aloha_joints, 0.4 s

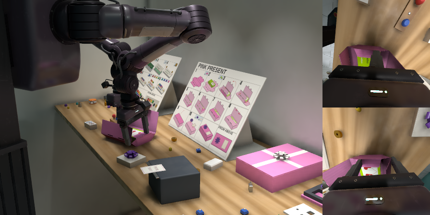R joints 89 38 -121 124 -63 -30 89, 352 -141 816, 19 -2 -98, -97 11 -19, 87. L joints 94 7 -120 89 -62 9 76, 421 1 825, -9 1 -100, 99 -11 -9, 0. Torso joints 737. Base. Camera -581 -913 1265, 79 56 -27, 57 -82 -2
[1.633, 0.114, -2.089, 1.557, -1.076, 0.150, 1.332, 0.00, 1.547, 0.659, -2.115, 2.163, -1.094, -0.516, 1.546, 0.79, 0.737, 0.000, 0.000, 0.000]

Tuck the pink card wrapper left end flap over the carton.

[1.626, 0.105, -2.095, 1.539, -1.078, 0.157, 1.325, 0.00, 1.547, 0.677, -2.099, 2.115, -1.087, -0.405, 1.484, 0.70, 0.736, 0.000, 0.000, 0.000]
